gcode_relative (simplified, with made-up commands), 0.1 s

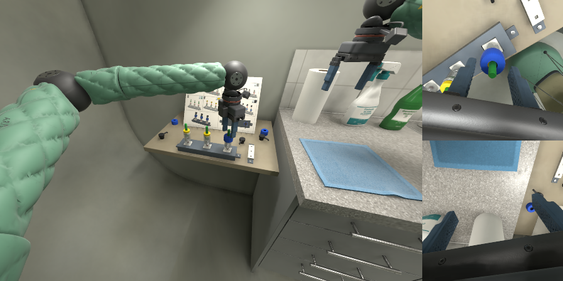R 599 -486 302, 0 0 -100, 0 100 0, 110. L 630 -121 125, 0 0 -100, -91 -40 0, 48. Camera 149 -12 428, 81 -6 -58, -8 -100 0

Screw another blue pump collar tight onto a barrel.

T1 G91 G1 X-0.4 Y0.1 Z0.3
T2 G91 G1 X3.9 Y-7.1 Z5.8 A0.0 B0.0 C3.0 S48.4
